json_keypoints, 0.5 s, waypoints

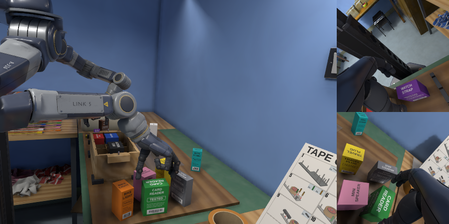R 391 -332 136, 0 0 -100, 100 -7 0, 87, tips 15 -4 125, 24 97 126, 6 97 126, -10 40 66, -21 39 59. L 270 188 148, 0 0 -100, 100 9 0, 70, tips 15 -4 124, 24 -89 126, 7 -89 125, -10 -40 66, -21 -39 60. Base. Camera 172 -905 462, 38 90 -22, 92 -38 8
{"right": {"points": [390.9, -332.3, 256.2, 337.7, -328.4, 136.2, 444.0, -335.6, 136.2], "thumb": [14.6, -4.2, 124.6], "index": [23.9, 97.3, 125.6], "middle": [6.2, 97.4, 125.7], "ring": [-9.6, 40.3, 65.8], "little": [-21.1, 39.4, 59.1]}, "left": {"points": [270.1, 188.3, 268.0, 315.4, 192.3, 148.2, 225.4, 184.2, 147.9], "thumb": [15.5, -3.7, 124.5], "index": [23.8, -88.9, 125.5], "middle": [6.6, -89.1, 125.4], "ring": [-9.8, -40.4, 66.1], "little": [-21.4, -39.0, 59.6]}, "base": [0.0, 0.0, 0.000]}

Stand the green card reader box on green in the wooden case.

{"right": {"points": [390.0, -332.2, 256.0, 337.4, -328.9, 135.7, 443.9, -335.6, 136.3], "thumb": [14.6, -4.1, 124.6], "index": [23.9, 97.5, 125.6], "ring": [-9.7, 40.4, 65.4], "little": [-20.9, 39.4, 59.1]}, "left": {"points": [270.5, 198.8, 256.4, 315.7, 195.6, 136.5, 225.7, 202.1, 136.4], "thumb": [15.5, -4.6, 124.5], "index": [23.8, -89.1, 125.5], "ring": [-9.8, -40.4, 65.8], "little": [-21.2, -39.1, 59.6]}, "base": [-0.1, 0.0, 0.000]}
